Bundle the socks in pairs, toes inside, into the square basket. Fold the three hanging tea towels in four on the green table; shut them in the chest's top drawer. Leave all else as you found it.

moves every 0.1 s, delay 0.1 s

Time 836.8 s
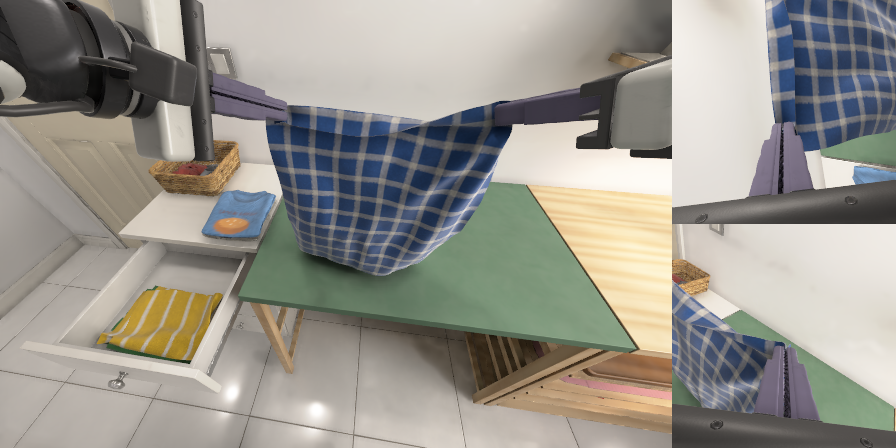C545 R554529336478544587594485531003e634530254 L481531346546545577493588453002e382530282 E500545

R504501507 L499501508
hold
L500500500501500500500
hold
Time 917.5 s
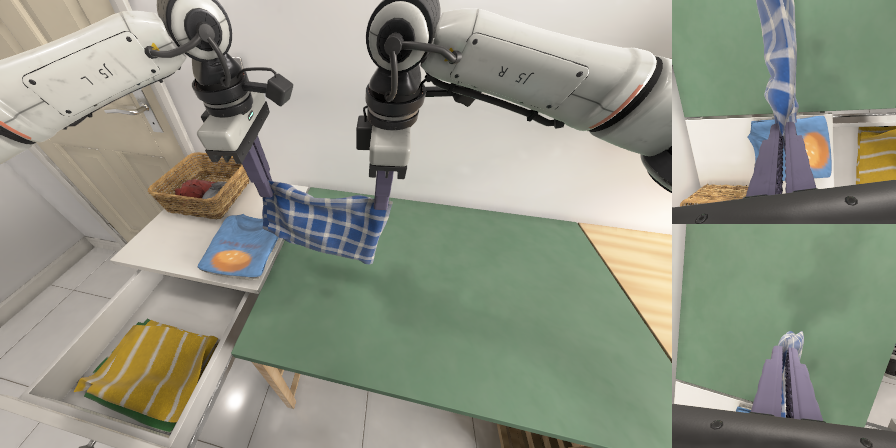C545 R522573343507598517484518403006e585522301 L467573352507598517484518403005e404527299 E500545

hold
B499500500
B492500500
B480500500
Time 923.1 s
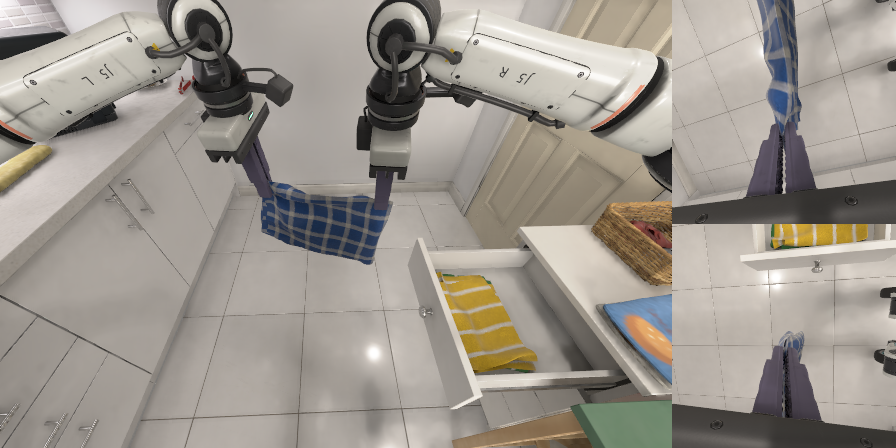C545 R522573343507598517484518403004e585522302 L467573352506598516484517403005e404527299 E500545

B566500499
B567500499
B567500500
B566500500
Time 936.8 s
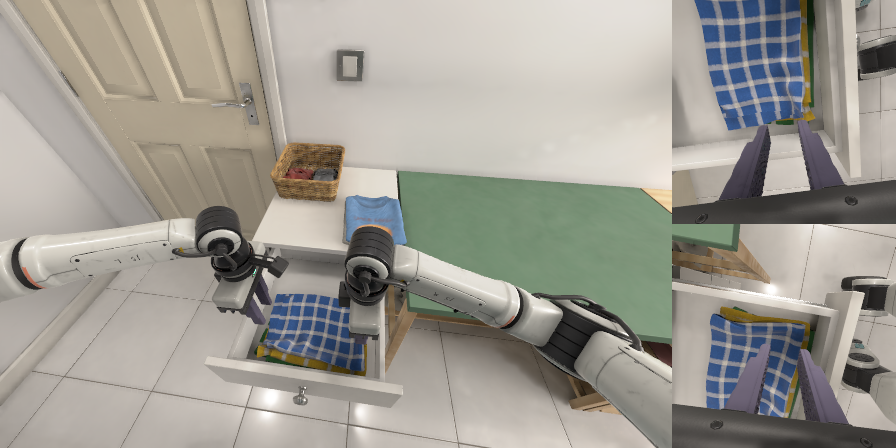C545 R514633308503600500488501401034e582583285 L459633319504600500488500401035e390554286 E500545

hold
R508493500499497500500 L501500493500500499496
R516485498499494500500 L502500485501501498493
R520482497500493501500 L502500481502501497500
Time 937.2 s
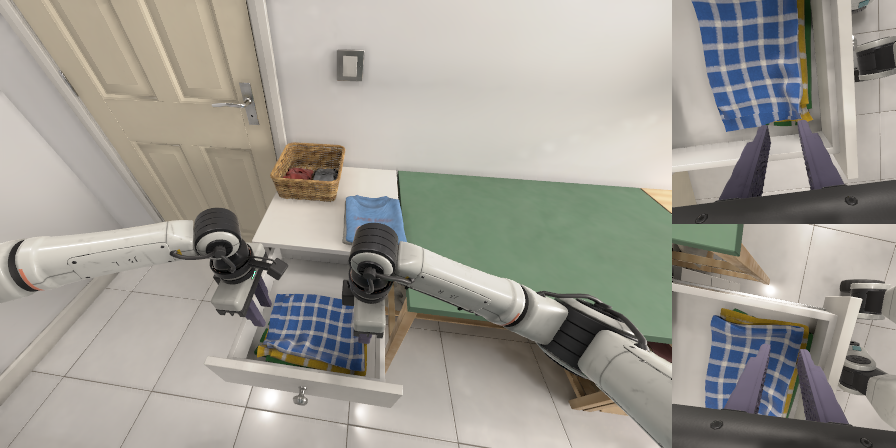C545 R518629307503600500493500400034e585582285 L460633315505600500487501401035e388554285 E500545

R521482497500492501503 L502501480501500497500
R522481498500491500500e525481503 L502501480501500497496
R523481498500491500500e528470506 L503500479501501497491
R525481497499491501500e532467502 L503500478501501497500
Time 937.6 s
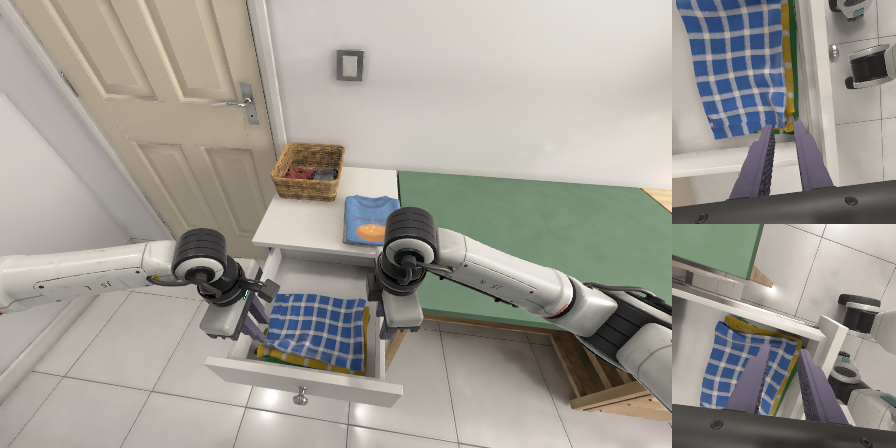C545 R528621306502600501506501400034e596573286 L461633306510599503486504401019e384555280 E500545

R526482496499491501505e530472496 L503500478502500496495
R527483496499490501500e527476492 L503501477502501496500
R527484496499490501500e527474490 L504501477502501495496
R528486496499489500500e527477487 L505504476503501494500
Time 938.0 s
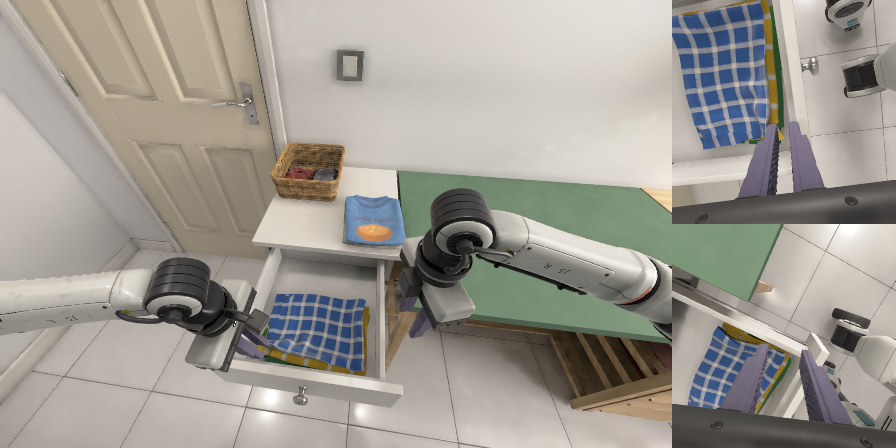C545 R540613304500600500521500402039e610561282 L462633296517598506486508401009e379555274 E500545

R527486495500488500500 L504507474504501493500
R527487494500488500500 L504509474504501493500
R528488494499488499503 L505510478504501493491
R527489494499488499500 L505512485504501493500
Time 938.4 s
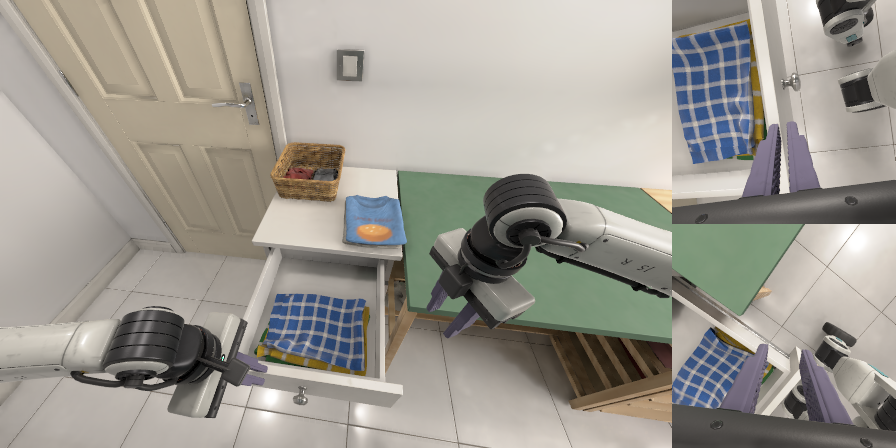C545 R552607302500600500539500408039e620554274 L464637285527596512486516402000e373557264 E500545

R526489493500488500504 L503513492504501494500
R526490492500489500500 L503515496503500496500
R525492492500489500500 L503517499503500497500
R524494492499490500500 L502520500503501497500
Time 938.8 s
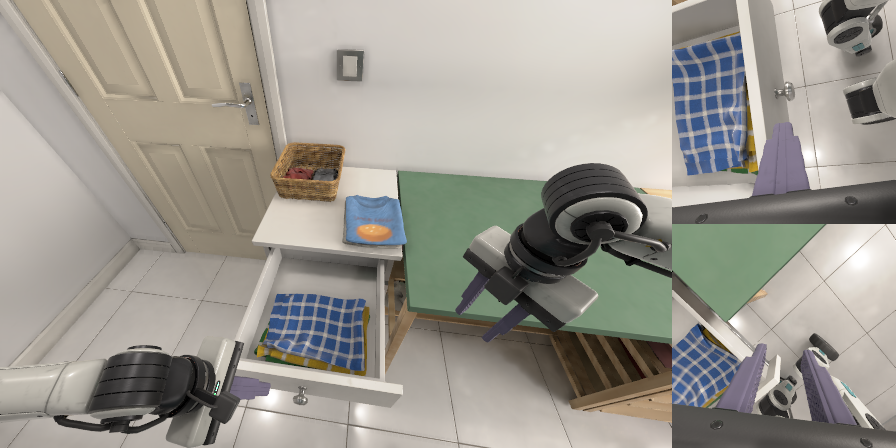C545 R563603298500600500555500416043e629549263 L466644283534593517486522403000e372560259 E500545

R523494492499490499500 L501521499503501497500
R521495493500491499500 L501520500503500498500e501506498
R518496494500492500503 L501518500503500498500
R511498496 L500511500
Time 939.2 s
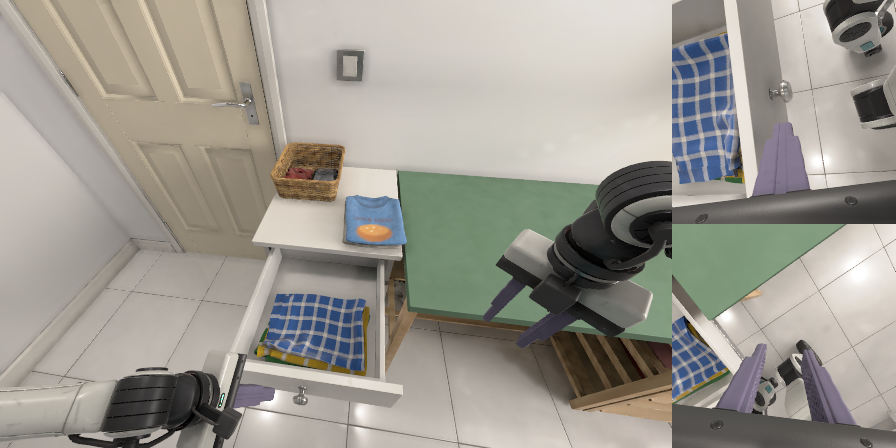C545 R573600295500600500566500425043e634544253 L466652283537590521487527405000e372563257 E500545

hold
hold
L500500500
hold
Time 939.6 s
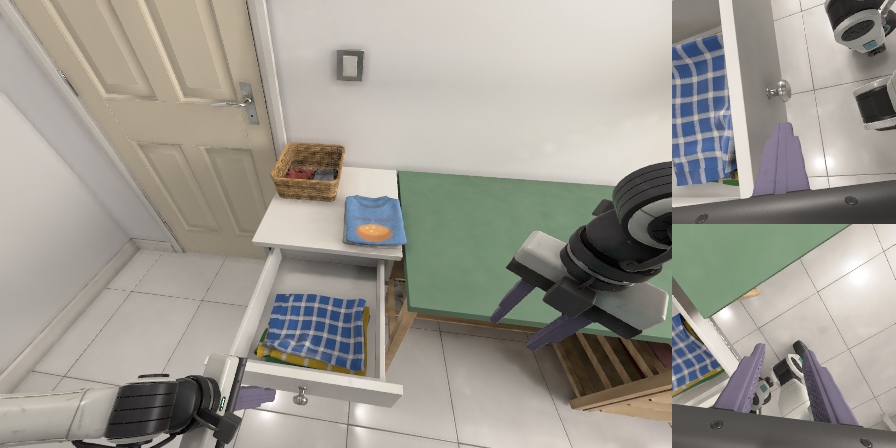C545 R574600295500600500567500426046e634543252 L466653283538590521487527405000e372563257 E500545

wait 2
L501500506501500499500
L501500512
L501501515502501498500
L502501515
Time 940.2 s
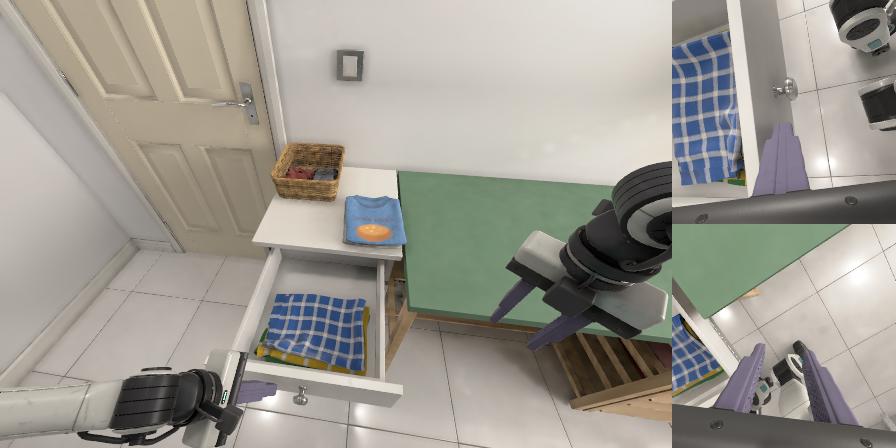C545 R574600295500600500567499426046e634543252 L467654287539589522486529405000e373563258 E500545

L502501515502500498500
L502501519504500498500
L502501520504501498500
L502501520504501498500
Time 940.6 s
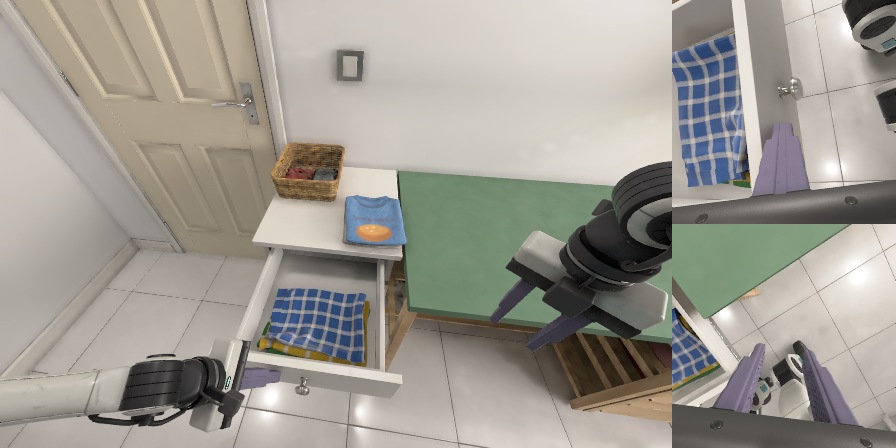C545 R574600295500600500567500426046e634543252 L467654294542587525486533407000e373563259 E500545

L502501520504500497500
L502502520505501497500
L502502520505501498500
L503502520504500498500
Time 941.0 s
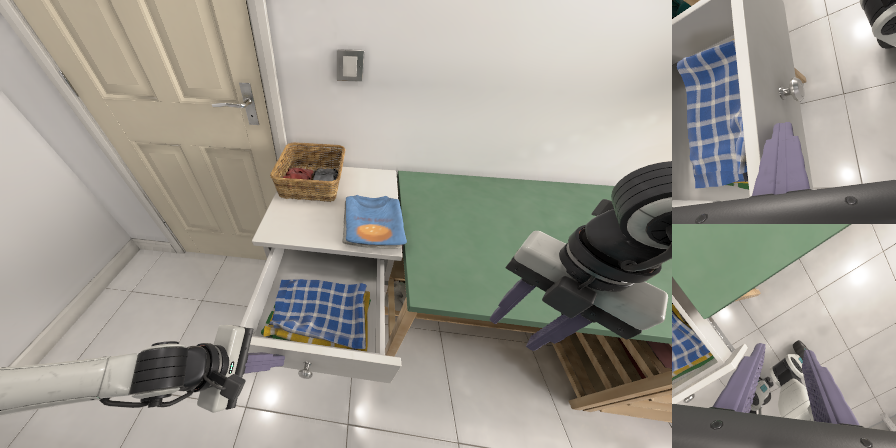C545 R574600295500600500567500426046e634543252 L469654302547583530487540409000e374564260 E500545

L503502521504500498500
L503502522505501498500e504500509
L502502522505501498500e504500508
L502501521504501497500e504503505
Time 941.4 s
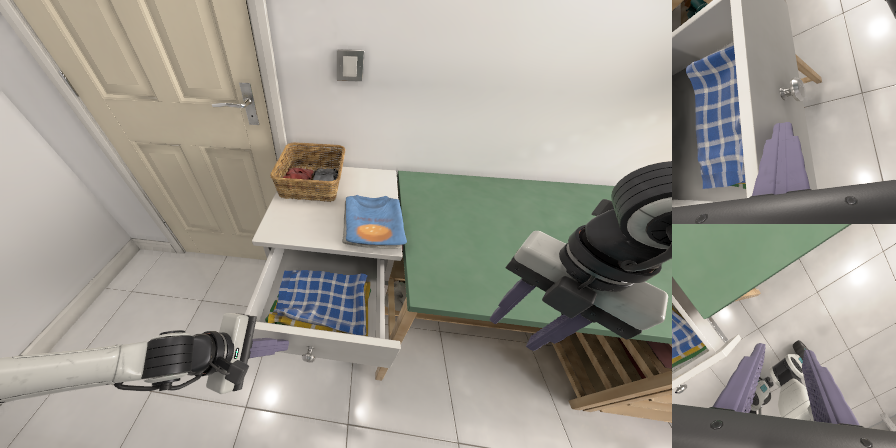C545 R574600295500600500567500426046e634543252 L470655311550579535487546412000e376564263 E500545

L502502521504501497500e504506502
L503502522505501498500e505509501
L503502522505500499500e505511499
L503502521505500499500e505511499
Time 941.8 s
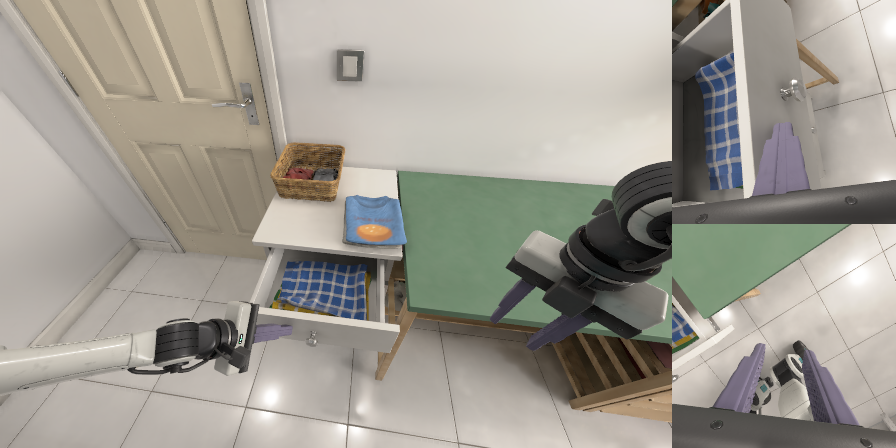C545 R574600295500600500567500426046e634543252 L471655320554575539488553416000e377567263 E500545

L503502521505501498500e506511499
L503502522505501498500e506511500
L503502522505501498500e507511501
L502503521505501498500
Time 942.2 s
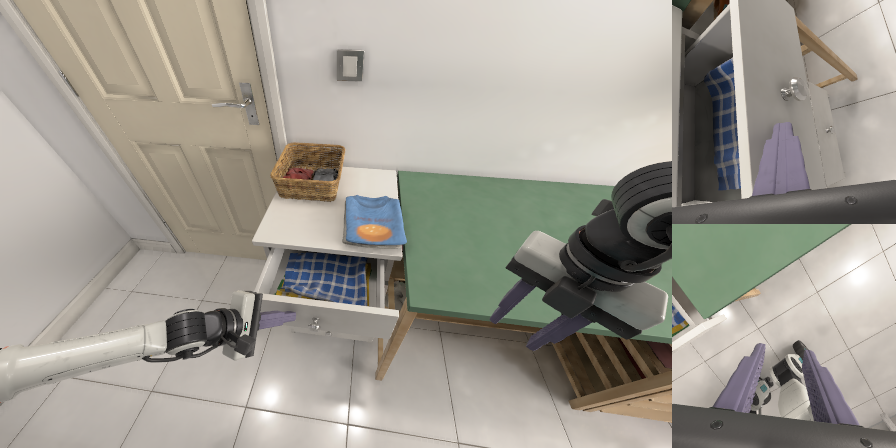C545 R574600295500600500567499426046e634543252 L472656329557570544488559420000e380572263 E500545

L503502521505500498500
L503502521505500499500
L503502521505501499500e508509503
L502502521505501498500e508508504
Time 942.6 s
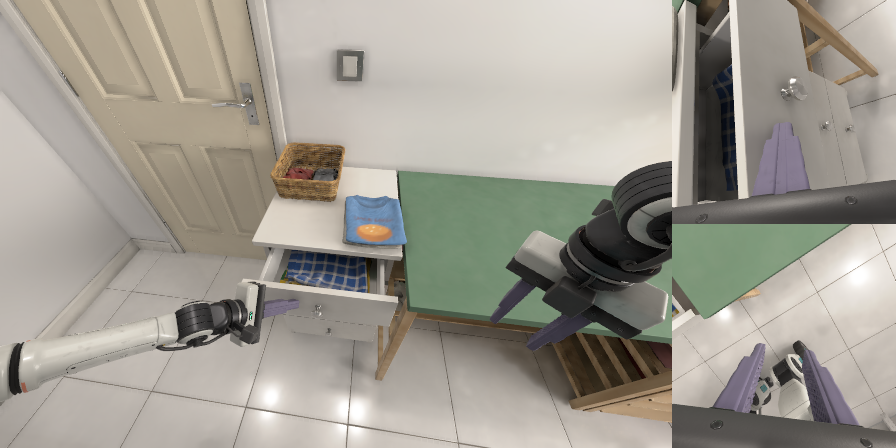C545 R574600295500600500567500426046e634543252 L474657338559565548489566425000e383575265 E500545

L502502520505500499500e508504508
L503502520505500499500e509503509
L503502520504500499500e509504509
L502501520504500500500
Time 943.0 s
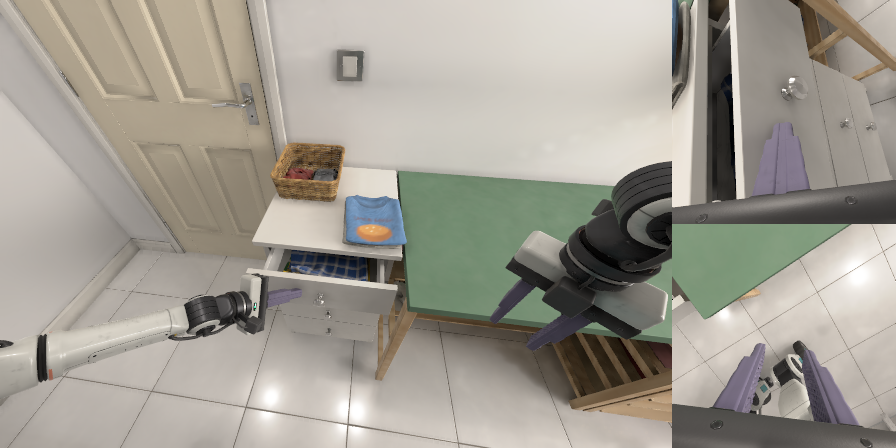C545 R574600295500600500567500426046e634543252 L475657347561559552490571431000e387576269 E500545

L502501519504500500500
L502501519504500500500
L502501519503499500500
L502502518503499500500
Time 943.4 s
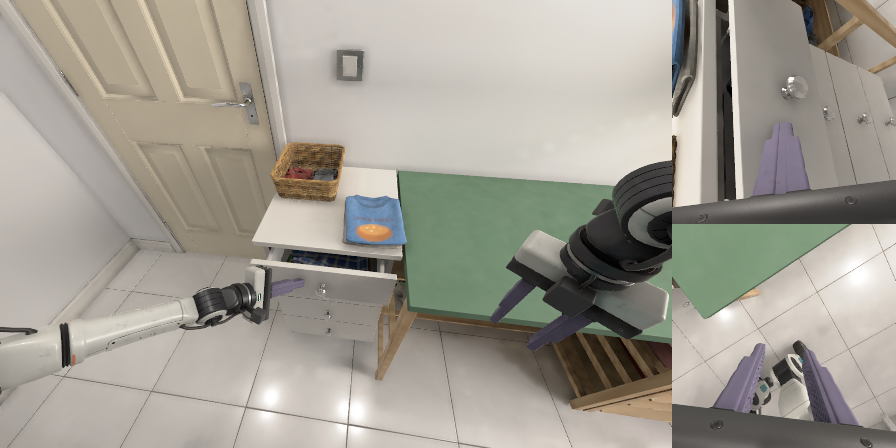C545 R574600295500600500567500426046e634543252 L476657355561556556491575435000e391577273 E500545

L502502517503500500500
L502502517503500500500
L502501516503499500500
L502501515503499500500
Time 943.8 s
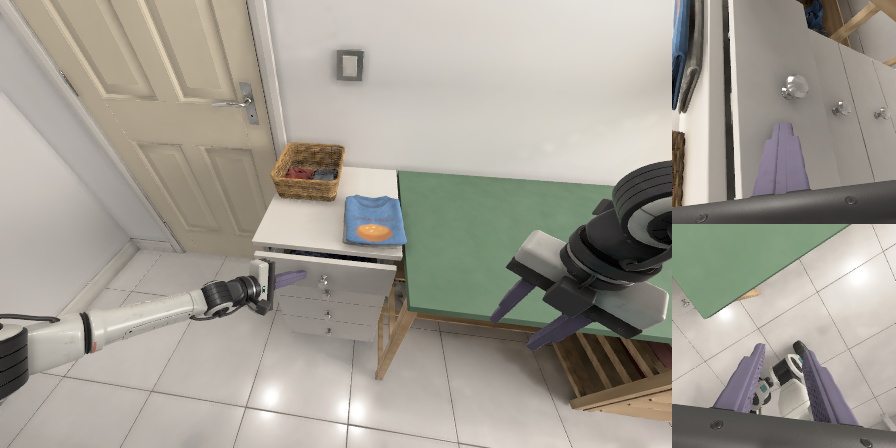C545 R574600295500600500567500426046e634543252 L477657362562552559491579439000e395578277 E500545

L502501515503500500500
L502501514503500500500
L501501509
hold
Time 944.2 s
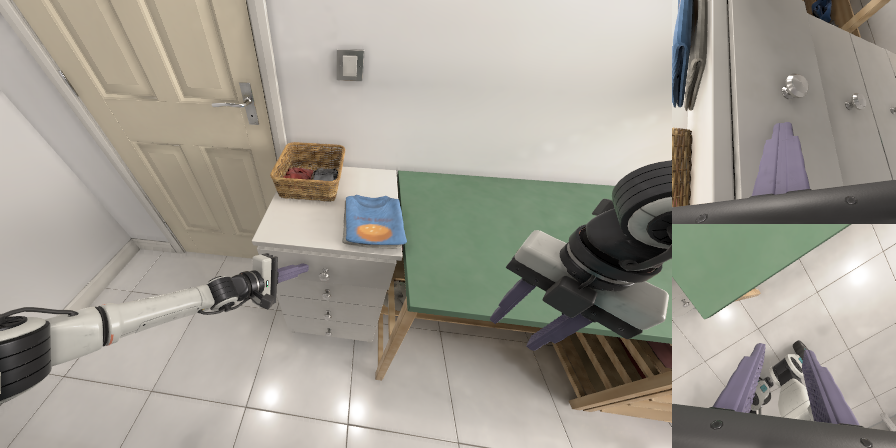C545 R574600295500600500567500426046e634543252 L478657367562550561492581442000e399579279 E500545

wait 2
L500501502
L501501504499500500500
L501501505
L501501506
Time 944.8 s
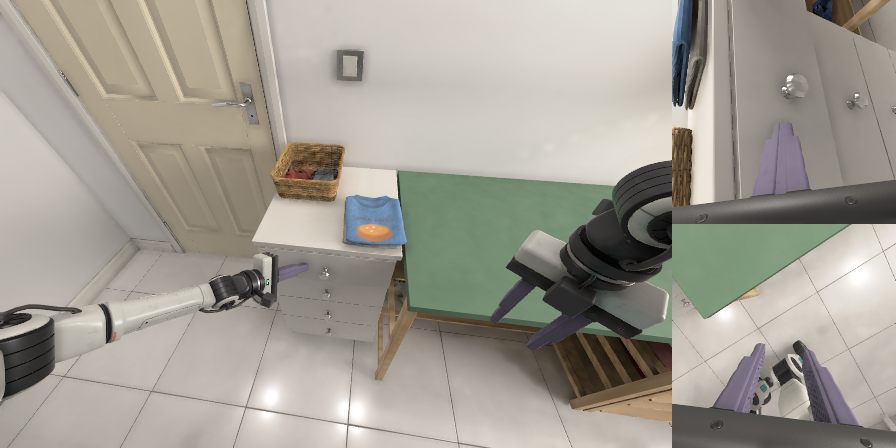C545 R574600295500600500567500426046e634543252 L478658368562550560492581442000e400578281 E500545

L501500505
L501500505
L501500505
L501500504
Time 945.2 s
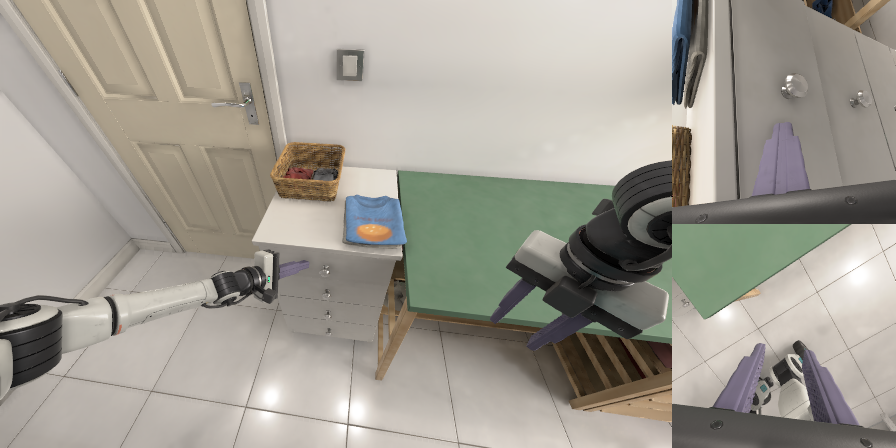C545 R574600295500600500567499426046e634543252 L478658370562550560492581441000e401577283 E500545

L500500504
L500500504
L500500505
L500500507
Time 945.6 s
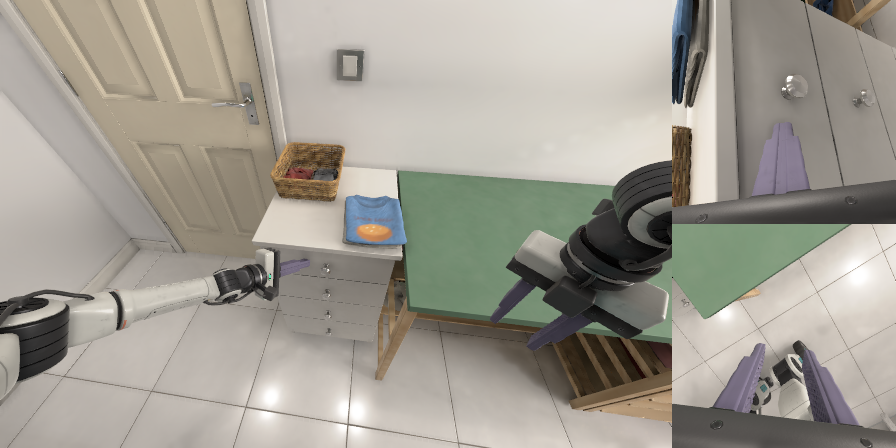C545 R574600295500600500567500426046e634543252 L479658372562550560492581441000e402576284 E500545

L500500500
hold
hold
hold
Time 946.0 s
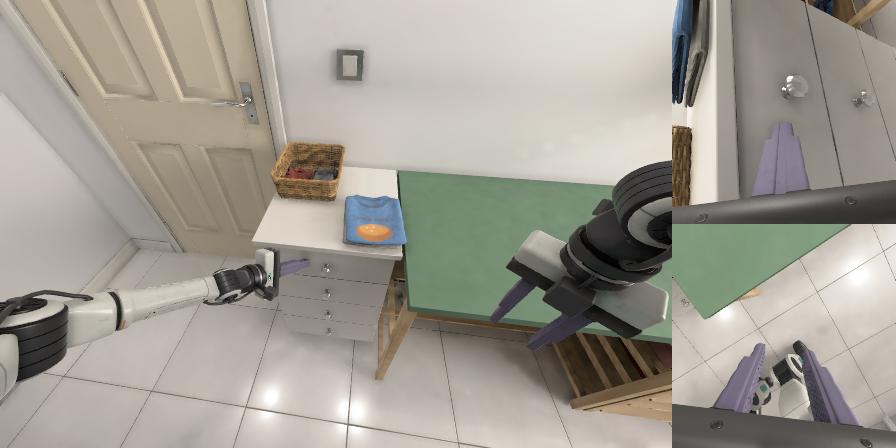C545 R574600295500600500567499426046e634543252 L478658371562550560492581441000e402576284 E500545

hold
hold
L495497490500500500510
L490493478
L487490473
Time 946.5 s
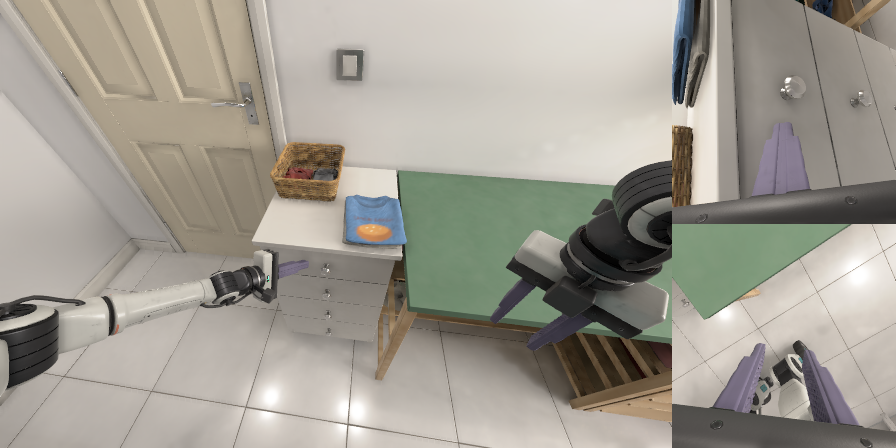C545 R574600295500600500567500426046e634543252 L476656367562551560492580441000e397577279 E500545

L487487473500500500520
L485485473498500500500
L483483474495499501511
L482479475492498503500
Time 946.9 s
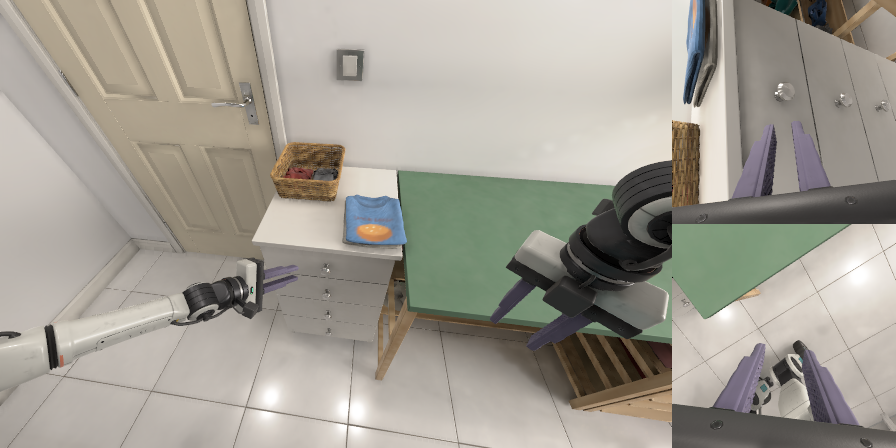C545 R574600295500600500567500426046e634543252 L469649355560553559491578438031e385574268 E500545

L481476476490498504512
L480474478490497504500
L479474478489497504511
L480473480489497504500
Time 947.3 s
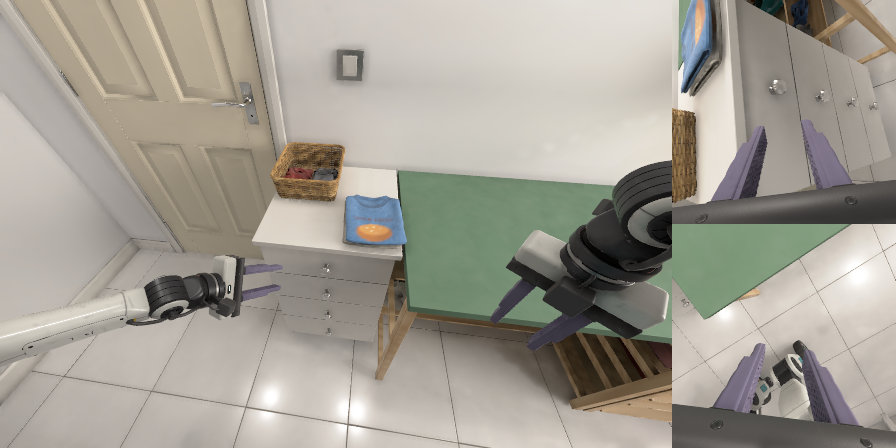C545 R574600295500600499567499426046e634543252 L460638345554566553490567427054e374561263 E500545

L481473482489497505509
L483474483488498505500
L483475485488498506507
L484476487489497506500e495479498
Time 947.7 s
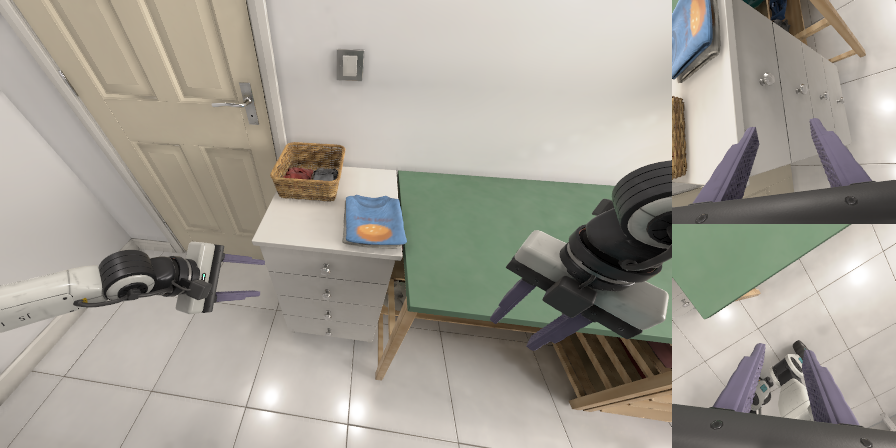C545 R574600295500600500567499426046e634543252 L451626337545578543488553416070e369550259 E500545

L486477489489497506507
L487478491490498506500
L488481494491498505500
L493489496
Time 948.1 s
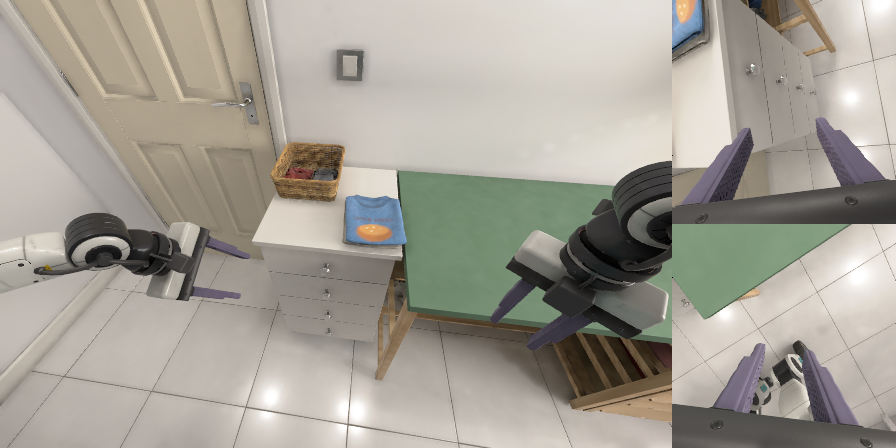C545 R574600295500600500567499426046e634543252 L445616333537587532487539409077e368544259 E500545

hold
hold
L500500501
hold
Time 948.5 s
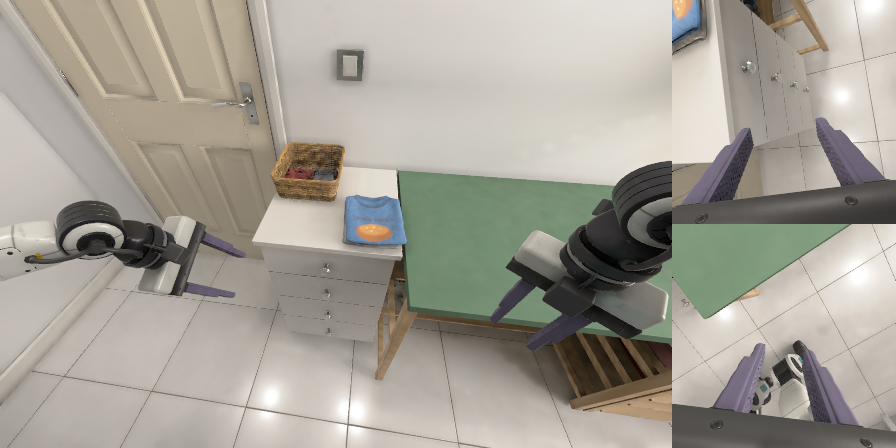C545 R574600295500600500567499426046e634543252 L445616333536588531487538408077e368543259 E500545

hold
hold
hold
hold
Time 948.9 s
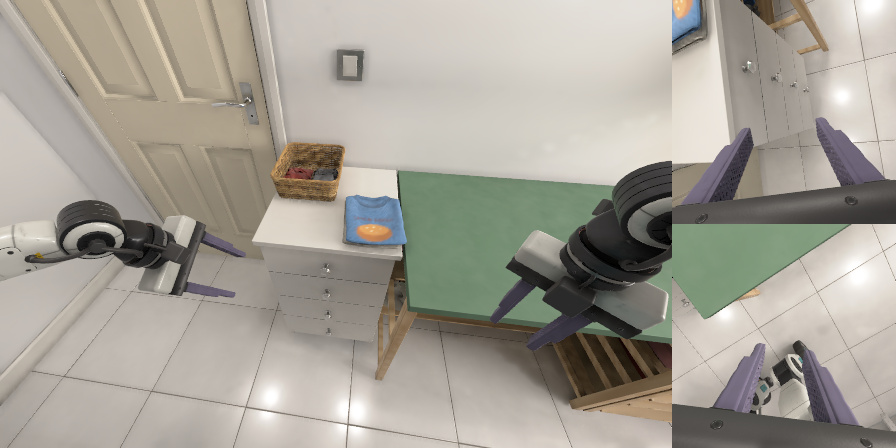C545 R574600295500600500567499426046e634543252 L445615333536588531487538408077e368543259 E500545

hold
hold
hold
hold
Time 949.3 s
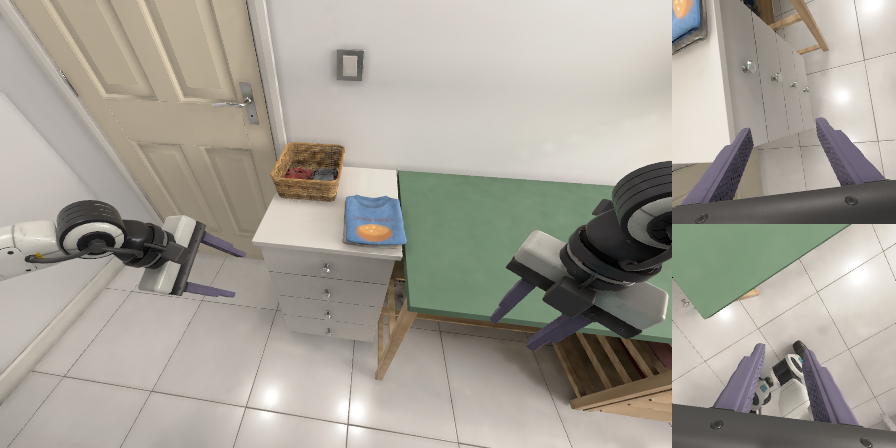C545 R574600295500600500567499426046e634543252 L445615333536588531487538408077e368543259 E500545

done
